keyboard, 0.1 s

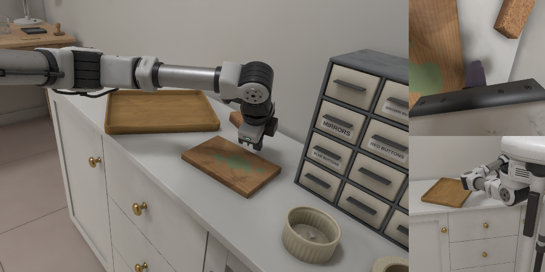R 170 398 673, 23 88 41, 42 -47 77, 0. Camera 427, 4 49 87, 100 -9 0

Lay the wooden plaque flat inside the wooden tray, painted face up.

> a7 f1 s6
